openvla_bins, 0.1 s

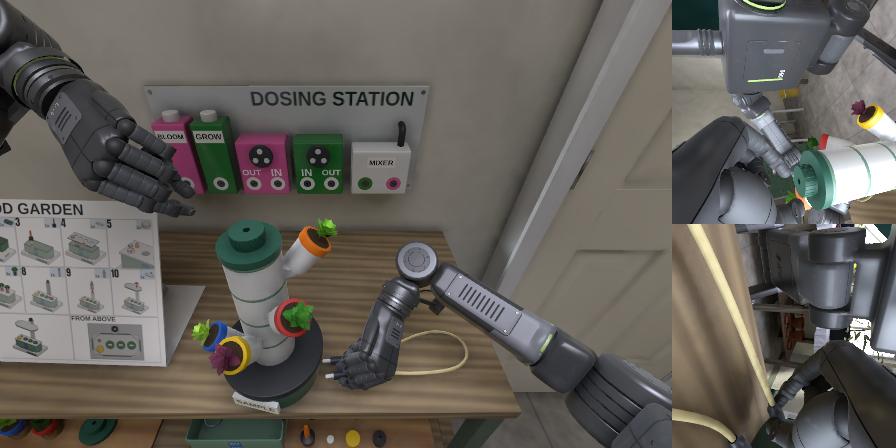R 14 253 515, -73 57 36, 8 61 -79, 3, tips 15 34 124, 17 57 125, 6 45 62, -10 42 56, -22 42 51. L -176 -30 349, 65 42 63, -36 -56 75, 12, tips 15 -28 124, 15 -66 125, 6 -43 74, -10 -40 67, -21 -39 60. Base. Head 0 33. Camera 550, 0 -79 -61

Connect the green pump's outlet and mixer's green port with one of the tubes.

136 113 123 127 137 135 0 129 128 128 128 128 128 128 128 128 128 128 128 128 128 128 123 117 135 121 122 112 33 128 128 128 128 128 128 128 128 128 128 128 128 128 128 128 128 128 128 128 128
